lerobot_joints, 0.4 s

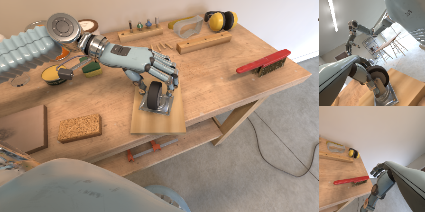R joints 75 73 -26 123 -113 97 -122, 532 -188 248, 0 0 -100, 100 0 0, 108, tips 16 23 126, 25 155 127, 7 155 127, -11 156 122, -28 156 103. L joints 7 77 2 125 131 -54 -58, 371 143 87, 5 -30 -95, -17 94 -30, 67, tips 17 -47 128, 25 -130 127, 6 -131 127, -11 -131 122, -27 -134 106. Torso joints 328. Camera 132 28 393, 52 22 -82, 39 -92 0
{"right_j1.pos": 74.9, "right_j2.pos": 72.9, "right_j3.pos": -25.6, "right_j4.pos": 123.4, "right_j5.pos": -112.8, "right_j6.pos": 97.4, "right_j7.pos": -121.7, "right_grip.pos": 100, "right_thumb_x.pos": 16.1, "right_thumb_y.pos": 22.8, "right_thumb_z.pos": 126.3, "right_index_x.pos": 24.9, "right_index_y.pos": 155.3, "right_index_z.pos": 127.3, "right_middle_x.pos": 6.5, "right_middle_y.pos": 155.1, "right_middle_z.pos": 127.3, "right_ring_x.pos": -11.4, "right_ring_y.pos": 155.8, "right_ring_z.pos": 122.5, "right_little_x.pos": -28.0, "right_little_y.pos": 155.9, "right_little_z.pos": 103.0, "left_j1.pos": 7.3, "left_j2.pos": 77.3, "left_j3.pos": 2.0, "left_j4.pos": 125.0, "left_j5.pos": 131.2, "left_j6.pos": -53.9, "left_j7.pos": -57.8, "left_grip.pos": 62, "left_thumb_x.pos": 16.5, "left_thumb_y.pos": -47.3, "left_thumb_z.pos": 127.8, "left_index_x.pos": 25.0, "left_index_y.pos": -130.5, "left_index_z.pos": 127.2, "left_middle_x.pos": 6.4, "left_middle_y.pos": -130.6, "left_middle_z.pos": 126.8, "left_ring_x.pos": -11.2, "left_ring_y.pos": -130.6, "left_ring_z.pos": 122.4, "left_little_x.pos": -27.4, "left_little_y.pos": -133.8, "left_little_z.pos": 106.2, "t1.pos": 328.2}

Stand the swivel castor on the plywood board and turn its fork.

{"right_j1.pos": 75.1, "right_j2.pos": 73.0, "right_j3.pos": -25.5, "right_j4.pos": 123.3, "right_j5.pos": -112.7, "right_j6.pos": 97.5, "right_j7.pos": -121.7, "right_grip.pos": 100, "right_thumb_x.pos": 16.1, "right_thumb_y.pos": 22.8, "right_thumb_z.pos": 126.3, "right_index_x.pos": 24.9, "right_index_y.pos": 155.3, "right_index_z.pos": 127.3, "right_middle_x.pos": 6.6, "right_middle_y.pos": 155.1, "right_middle_z.pos": 127.3, "right_ring_x.pos": -11.4, "right_ring_y.pos": 155.8, "right_ring_z.pos": 122.5, "right_little_x.pos": -28.0, "right_little_y.pos": 155.9, "right_little_z.pos": 103.0, "left_j1.pos": 25.1, "left_j2.pos": 92.8, "left_j3.pos": -0.3, "left_j4.pos": 125.9, "left_j5.pos": 135.0, "left_j6.pos": -58.8, "left_j7.pos": -42.5, "left_grip.pos": 62, "left_thumb_x.pos": 16.5, "left_thumb_y.pos": -47.1, "left_thumb_z.pos": 127.8, "left_index_x.pos": 25.1, "left_index_y.pos": -130.4, "left_index_z.pos": 127.3, "left_middle_x.pos": 6.4, "left_middle_y.pos": -131.1, "left_middle_z.pos": 127.1, "left_ring_x.pos": -11.2, "left_ring_y.pos": -130.9, "left_ring_z.pos": 122.4, "left_little_x.pos": -27.3, "left_little_y.pos": -133.8, "left_little_z.pos": 105.9, "t1.pos": 327.4}
